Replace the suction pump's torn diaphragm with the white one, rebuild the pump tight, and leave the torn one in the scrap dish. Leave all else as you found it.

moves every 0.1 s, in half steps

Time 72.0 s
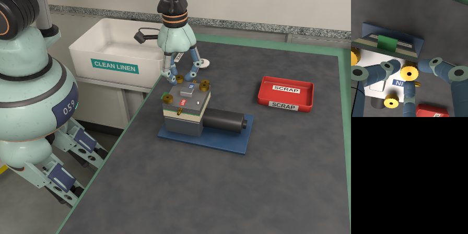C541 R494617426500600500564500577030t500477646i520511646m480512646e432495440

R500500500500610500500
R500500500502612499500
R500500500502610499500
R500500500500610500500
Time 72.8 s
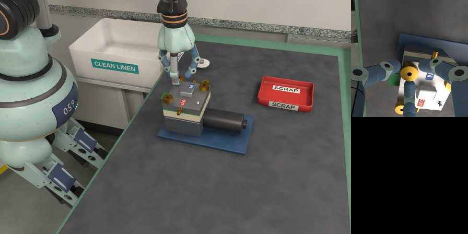C541 R494617426500600500577500436030t500477646i521511646m480512646e432495440

R500500500501610502500
R500500500502612499500
R500500500502610499500
R500500500500610500500
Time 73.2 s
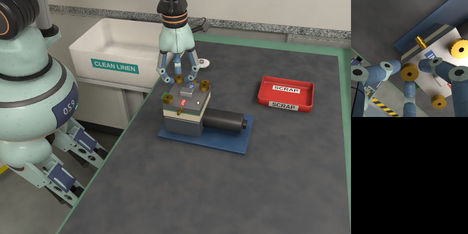C541 R494617426500600500494500400030t500477646i521511646m480512646e432495440

R500500500500610500500
R500500500500602500500
R500500500500566500500
hold
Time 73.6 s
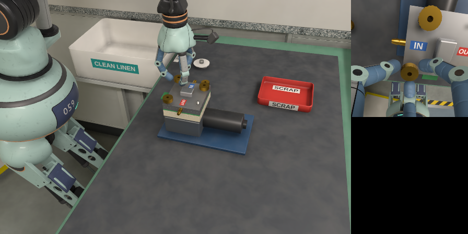C541 R494617426500600500432500427030t500477646i521511646m480512646e432495440

hold
R500500500500500500500
hold
Rt500504500i496498500m504498500
hold
R500500500500498500500t500504500m504498500
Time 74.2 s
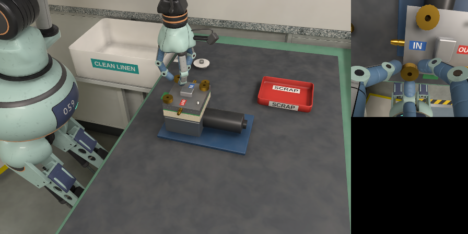C541 R494617426500600500431500428027t500479646i519511646m482511646e432495440

R500500500500496500500t500504500i496498500m504497500
R500500500500488500500t500501500i499500500m501499500
R500500500500450500500t500506498i492495496m509495496
R500502500500410500500t500512494i484491491m516491490
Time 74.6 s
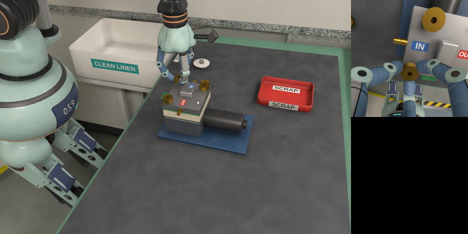C541 R494617426500600500445500417022t500481647i517510647m483509647e432495440

R500500500500394500500t500515492i481488488m521489487
R500500500500390500500m520491488
R500500500500390500500
R500498500500390500500i483488489
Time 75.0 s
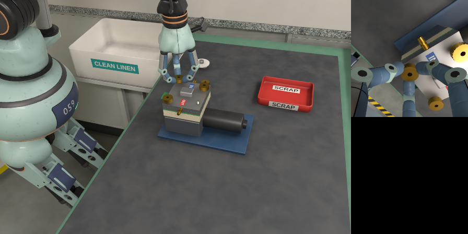C541 R494617426500600500522500403019t500483646i515510646m484508646e432495440

R502498499500388500500
R502498499500390500500
R500498500499392498500
R500500500499388498500
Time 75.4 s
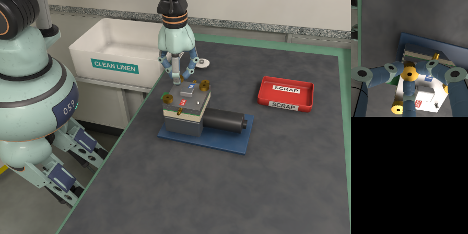C541 R494617426500600500582500442019t500483646i515509645m485508646e432495440

R500500500498388501500
R500498500498388501500
R500498500500390500500
R500500500500390500500i483488489m520492489
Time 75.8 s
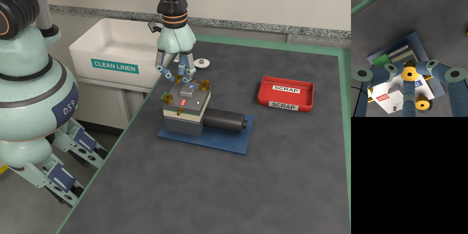C541 R494617426500600500595500532019t500483646i515509645m485508646e432495440

R500500500500390500500
R500498500500390500500
R500500500497388500500
R500500500497390500500
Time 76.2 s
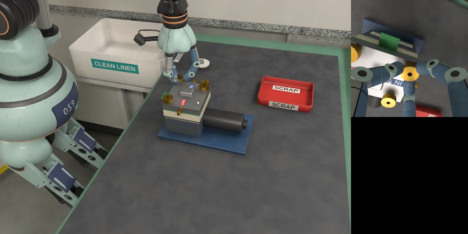C541 R494617426500600500539500592019t500483645i516509645m485509646e432495440

R500498500500390500500
R500498500500388500500
R500498500500390500500
R500496500500390500500
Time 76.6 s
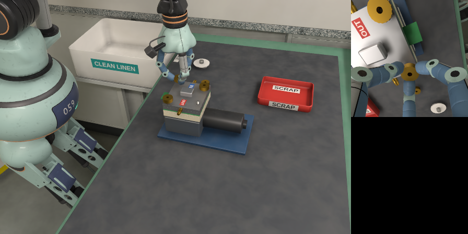C541 R494617426500600500458500591019t500483645i516509646m485509646e432495440

R500496500500390500500
R498498501499398498500
R498498501499436498500
hold
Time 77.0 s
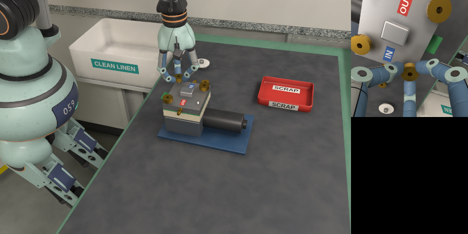C541 R494616426500600500410500543019t500483645i516508646m485509646e432494440

Rt500511495i485490492m516493492
Rt500509496i488492494m513495494
hold
Ri487492493m512494494
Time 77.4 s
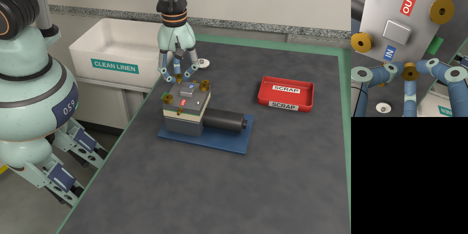C541 R494616426501600500409500542020t500483646i517508646m486510646e432494440

R500502500
hold
hold
Ri486493493
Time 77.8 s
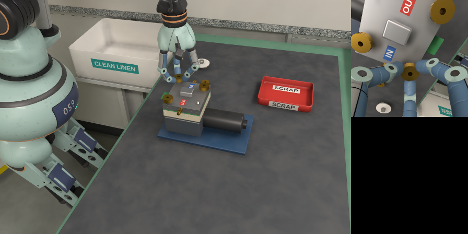C541 R494617426501600500410500543020t500483646i517508646m486510646e432495440

Rm512493494
hold
R500490500500506500500
R503474503500520500500
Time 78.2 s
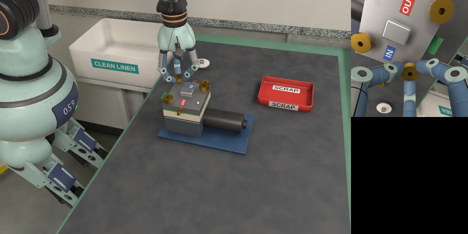C541 R494616426501600500410500544020t500483646i517509646m485509646e431494440

R517468514500546500500
R541474533501578502500
R561486550501598502500i485492492m513493493
R571500555501604502500t500511494i483491490m515492491
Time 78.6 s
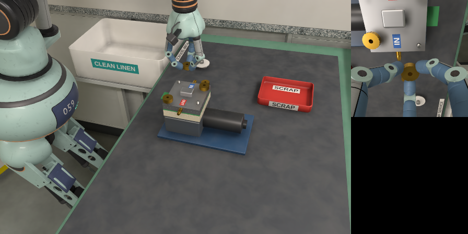C541 R502610433500600500445500583020t500483646i517509646m485509646e434495443

R568516555500604500500t500513494i481490489m517491490
R563538552502606499500t500514493i480489488m518490489
R557556546502606499500
R553566541502606499500
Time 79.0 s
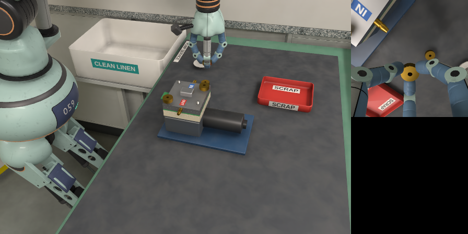C541 R516618444499600500520500598019t500483645i516509646m485509646e446504446

R549568539502606499500
R545570538502606499500
R536572530500606500500
R523574517500606500500
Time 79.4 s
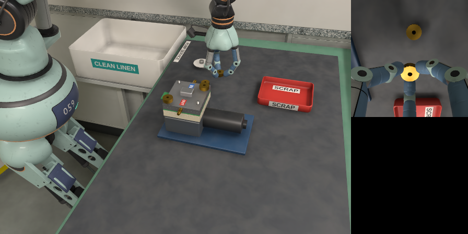C541 R526633452499600500584501554019t500483645i516509646m485509646e458516449

R511564509500594497500
R503544503500568497500
R500526500502542499500
hold
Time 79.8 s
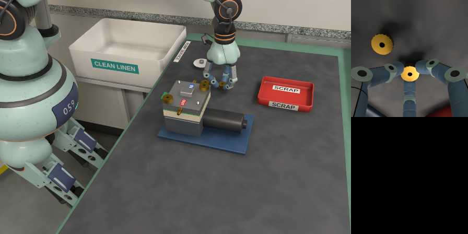C541 R527644453500600500600500506019t500483645i516509646m485509646e463523450

Rt500511495i483491491m515493492
Rt500513494i481491490m517492491
Rt500509496i486493493m512494494
Rt500504498i493496497m506497497
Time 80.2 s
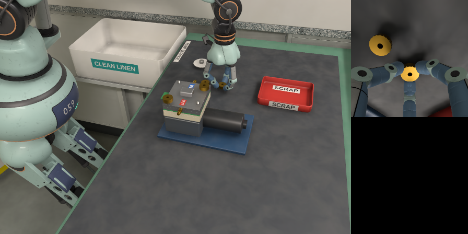C541 R527644453500600500600500502019t500483645i516509646m485509646e463523450

Rt500500499i500499500m501500500
Rt500498500i502501500m499501500
Rt500497500i503501500m498501500
R500492500500510500500t500498500
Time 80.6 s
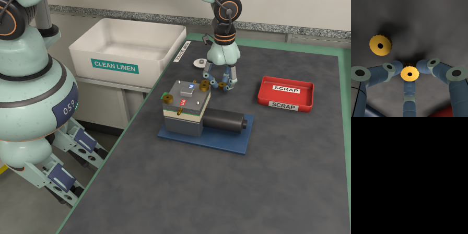C541 R527644453500600500600500502024t500480646i518510646m483510646e463523450

R500474500500524500500
R497454497500552500500t500499500m498501500
R495440491500586500500i501501500
R490436479500606500500t500498501
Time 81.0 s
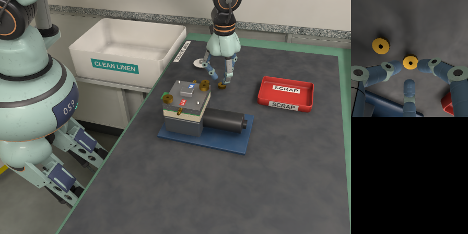C541 R527635452500600500593500463027t500479646i519510646m481511646e459517449

R486436468500612500500m498501501
R481436459501614502500i500501501
R479438457501614502500
R480442454500614500500i500501500
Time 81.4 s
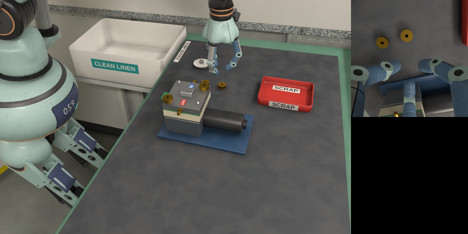C541 R523621444500600500533500406030t500477646i520511647m480511647e452509446

R477446451500614500500
R475456445501614502500
R471470438501614502500
R469482432500614500500
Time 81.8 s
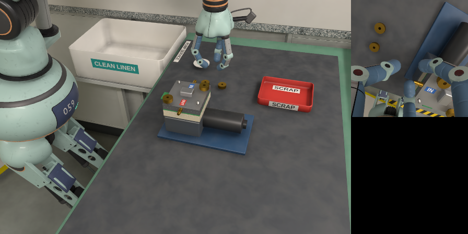C541 R517612432500600501449501414030t500477646i520512646m480511647e444503441

R470490434500612500500
R471494438500614500500
R477496449498612501500
R484498466500586503500
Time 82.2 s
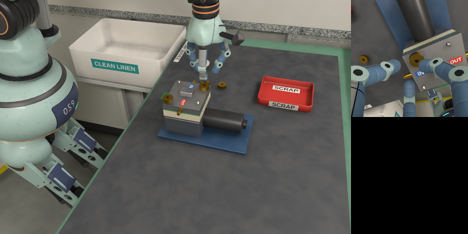C541 R512610420501600500404501472030t500477646i520512646m480512647e440500437

R494500487500540500500
R500500497500510500500
hold
hold
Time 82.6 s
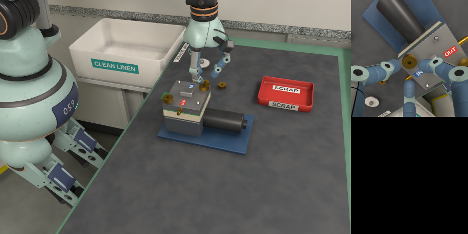C541 R510610417500600500400500500030t500477646i520512646m480512647e440500436

R500522500
R500542500
R500540500
R501526502
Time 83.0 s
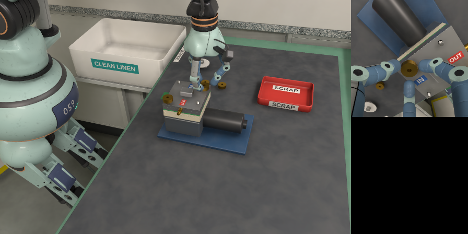C541 R510616417500600500400500500030t500477646i520512646m480512647e443503436

R498514501
hold
R500500500
hold
Rt500505500i496498500m505497499
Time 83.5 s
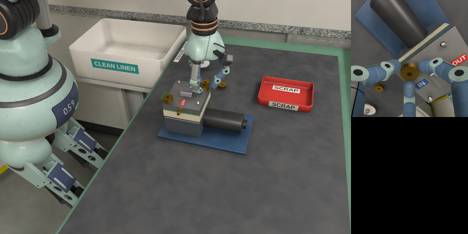C541 R510618417500600500400500500030t500477646i520512646m480511647e443503435

hold
R500500500500498500500t500505500m505497500
R500500500500496500500t500501500i496497500m504498500
R500500500500488500500i500499500m501500500
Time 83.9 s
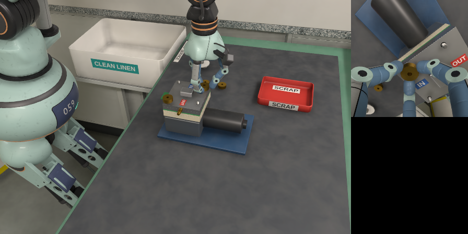C541 R510618417500600500400500497022t500481647i517510647m484509647e443503435

R500500500500452500500t500508497i492495496m509495495
R500500500500412500500t500515493i484490490m517490490
R500500500499396498500t500519490i478487486m523488485
R500500500499390498500m522488486
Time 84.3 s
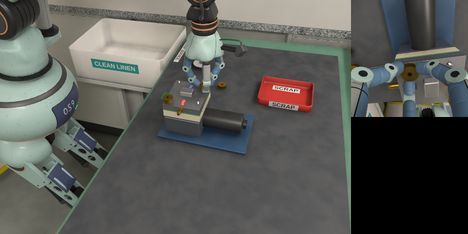C541 R510618417500600500416500446019t500483646i515510646m485508646e443503436

R500500500498390501500i480487487
R500498500498392501500
R500498500500392500500
R500498500500392500500
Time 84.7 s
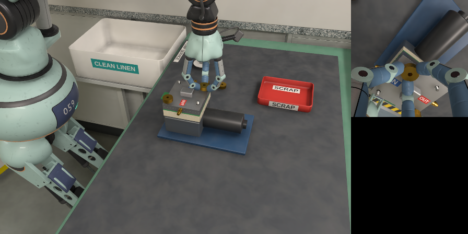C541 R510618417500600500493500400019t500483646i514511646m483504645e443503436

R500500497500392500500t500515493i482487489m521493489
R500500497500392500500t500517492i482483487m524498488
R502500499500390500500i484479486m524503489
R503500500500390500500
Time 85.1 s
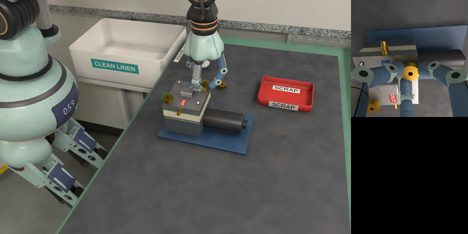C541 R510618417499600500568500427018t500484646i515512646m485504645e443503436

R503500500502390499500t500516491m524500488
R504500502502392499500
R504500502499392498500
R503500503499392498500
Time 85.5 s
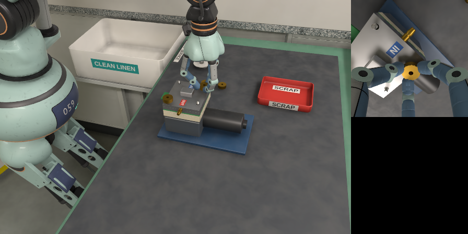C541 R510618416500600500600500500018t500484646i517511646m486506645e443503435

R501500504500392500500i480481486m522498489
R501500504498390501500
R500500506498390501500
R500500506500390500500t500516492m522499489
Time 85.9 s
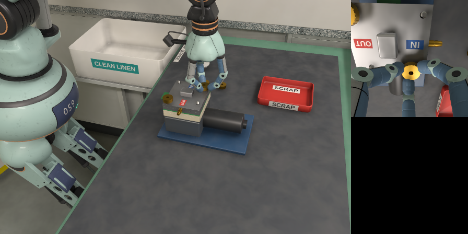C541 R511618417500600500567500574018t500484646i517510646m486506645e443503435

R498500504500390500500
R497500505500390500500
R495500504498392501500
R494500502498392501500
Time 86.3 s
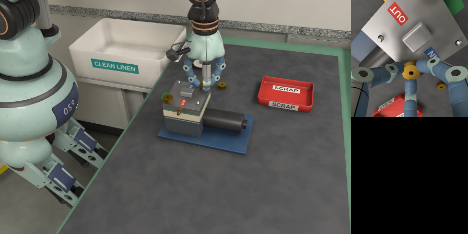C541 R511618417500600500491500600019t500484646i519507646m489511645e443503436

R494500502498390501500
R496500501500390500500i475487485m518490489
R494500500500392500500i474489485m516488490
R494500500500400500500i476489486m516487490
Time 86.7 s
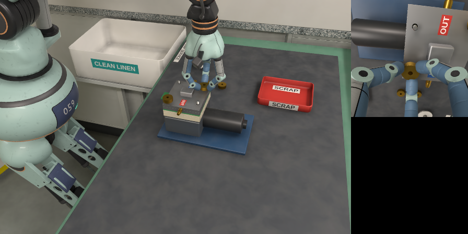C541 R511617417500600500422500562018t500483646i516509646m487510646e443503436

R497502500500436500500i479485485m519490488
R499502498500476500500
Rt501517491i478487486m520490488
hold
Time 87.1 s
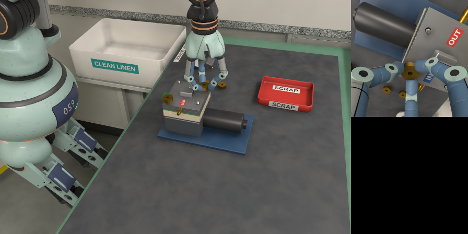C541 R511618417500600500411500546019t500483646i517507646m488511646e443503436

Rt501513494i482491490m514491492
R499496498500502500500t500504498i494497497m505497497
R499490498500512500500t500499500i501500500m499500500
R499488498500550500500t500497500i503501500m498502500
R499486498500590500500t500496500i503502500m497502500
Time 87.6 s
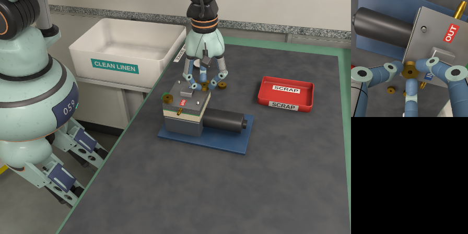C541 R510616417500600500420500560023t500481646i519507646m486512646e443502436

R499492498500608500500
R500498500500612500500i501502500m496500500
R501502502501610502500t500498500i500502500
R500502500501610502500m497499500
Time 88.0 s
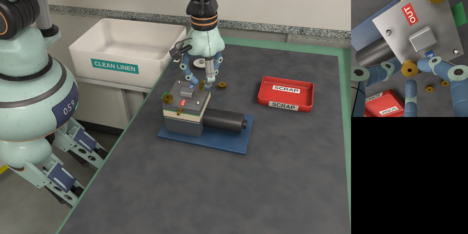C541 R510615417500600500490500600029t500478646i521510646m482513646e442502436

R500500500500610500500i500502500
R500500500500612500500
R500500500502610499500
R500500500502610499500m499499500
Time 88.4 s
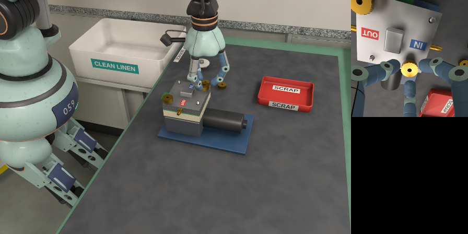C541 R510615417500600500567500574031t500477646i521511646m481512646e442502436

R500500500500610500500
R500500500500610500500
R500500500500610500500
R500500500502610499500
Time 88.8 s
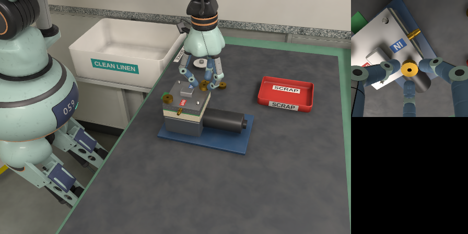C541 R510615417500600499600500500031t500477646i521512646m480511646e442502436

R500500500502610499500
R500500500500612500500
R500500500501610502500
R500500500502610499500
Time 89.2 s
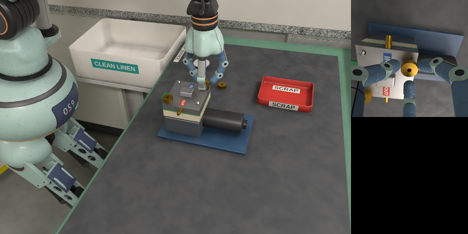C541 R510615417500600500567500426031t500477646i521512646m480511646e442502436

R500500500502612499500
R500500500500612500500
R500500500500612500500
R500500500500612500500
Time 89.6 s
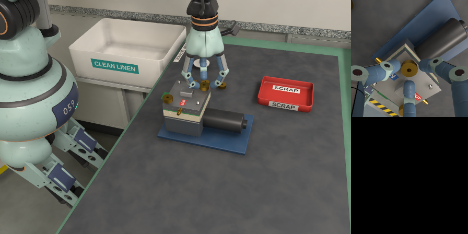C541 R510615417500600500489500401031t500477646i521512646m480511646e442502436

R500500500500610500500
R500502500502610499500
R500508500502612499500
R500514500500604500500
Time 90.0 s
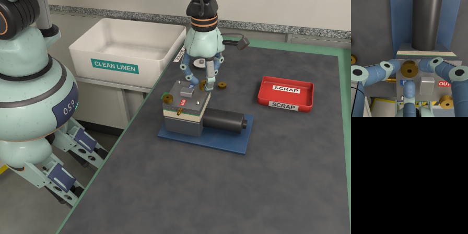C541 R510616417500600500419500441031t500477646i521512646m480511646e442502436

R500512500500564500500
R500504500500522500500
hold
hold
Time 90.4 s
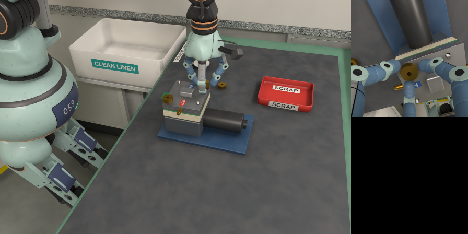C541 R510617417500600500406500467031t500477646i521512646m480511646e443503436

R500500500500498500500t500505500i496498500m503498500
R500500500500496500500
R500500500500496500500
R500500500500488500500t500502500i496498500m503498500
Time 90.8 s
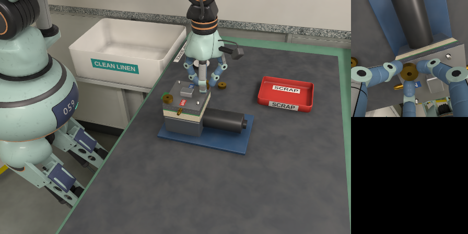C541 R510617417500600500406500465024t500480647i518510646m482510646e443503436

R500500500500450500500t500499500i496498500m504498500
R498500501500412500500t500501500i499500500m501500500
R500500500500394500500t500507497i493495496m508497496
R501500502500390500500t500514494i486491491m514493492
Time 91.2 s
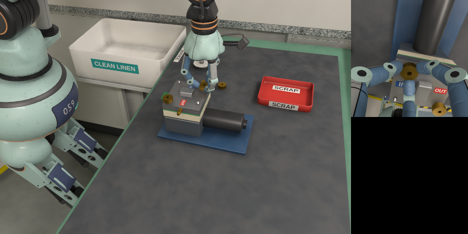C541 R510617417500600500448500415021t500481646i515510646m484509646e443503436

R500500500500388500500t500517492i481487488m519490489
R500500500499390498500
R500500500499390498500
R500500500500388500500m519493490
